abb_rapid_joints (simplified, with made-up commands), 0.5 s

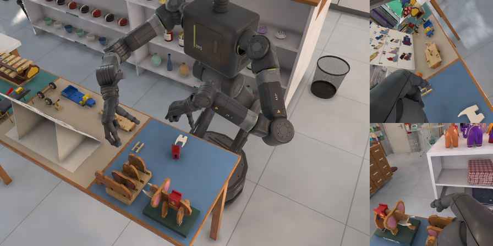R joints 67 20 -55 82 68 -56 53, 574 51 252, -15 69 -71, 98 21 -1, 96, tips 15 -12 123, 24 105 124, 6 106 125, -10 40 67, -22 39 59. L joints 42 45 -45 130 67 -76 -4, 344 89 152, 6 -1 -100, -34 94 -3, 71, tips 15 12 123, 15 -104 124, 6 -44 75, -10 -40 66, -21 -39 60. Torso joints 336. Base. Camera 994 720 1149, -49 -45 -74, -67 74 0
T_ROB_R: MoveAbsJ [66.9,20.5,-54.7,82.4,68.5,-55.8,52.5], v10, fine, tool0;
T_ROB_R: g_MoveTo 96.0;
T_ROB_R: Set_thumb [15.1,-12.3,123.0];
T_ROB_R: Set_index [24.0,105.4,124.4];
T_ROB_R: Set_middle [6.1,106.3,125.3];
T_ROB_R: Set_ring [-9.6,39.8,66.5];
T_ROB_R: Set_little [-21.6,38.7,59.4];
T_ROB_L: MoveAbsJ [42.2,44.7,-44.9,130.5,67.0,-75.9,-4.0], v10, fine, tool0;
T_ROB_L: g_MoveTo 71.0;
T_ROB_L: Set_thumb [15.1,12.3,123.0];
T_ROB_L: Set_index [15.3,-103.6,124.4];
T_ROB_L: Set_middle [6.0,-43.7,74.5];
T_ROB_L: Set_ring [-9.7,-40.4,66.3];
T_ROB_L: Set_little [-21.1,-39.3,59.5];
Set_torso [336.5];
Set_base [0.0,0.0,0.0];

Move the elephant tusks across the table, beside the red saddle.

T_ROB_R: MoveAbsJ [66.8,20.5,-54.7,82.3,68.4,-55.7,52.5], v10, fine, tool0;
T_ROB_R: Set_thumb [14.9,-12.0,123.1];
T_ROB_R: Set_index [23.6,105.5,124.3];
T_ROB_R: Set_ring [-9.6,39.9,66.4];
T_ROB_R: Set_little [-21.3,38.7,60.1];
T_ROB_L: MoveAbsJ [41.6,44.5,-44.6,130.2,69.5,-78.0,-3.5], v30, fine, tool0;
T_ROB_L: g_MoveTo 71.1;
T_ROB_L: Set_thumb [15.0,11.9,123.1];
T_ROB_L: Set_index [16.1,-105.6,124.2];
T_ROB_L: Set_middle [6.0,-43.7,74.4];
T_ROB_L: Set_ring [-9.7,-40.7,66.4];
T_ROB_L: Set_little [-20.9,-39.4,59.5];
Set_torso [337.4];
